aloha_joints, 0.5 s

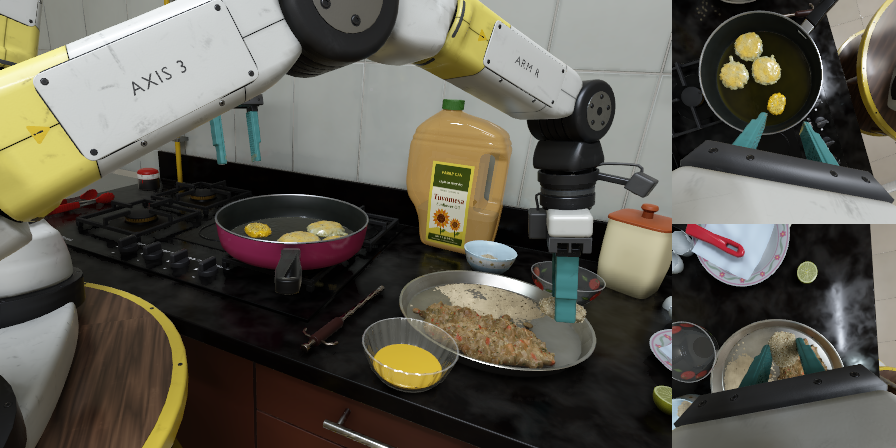R joints -21 59 -22 55 3 63 49, 792 -62 938, 13 -11 -99, -66 -75 0, 42. L joints 45 5 4 111 7 65 -120, 408 397 1064, 7 -25 -97, -97 -25 0, 58. Camera 306 -454 1229, 32 89 -33, 94 -33 5
[0.779, 0.096, 0.064, 1.929, 0.125, 1.127, -2.095, 0.53, -0.365, 1.033, -0.388, 0.951, 0.044, 1.106, 0.861, 0.38]

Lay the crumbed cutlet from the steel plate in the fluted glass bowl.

[0.779, 0.096, 0.064, 1.929, 0.125, 1.127, -2.094, 0.53, -0.513, 0.780, -0.428, 1.465, 0.003, 0.868, 0.914, 0.37]
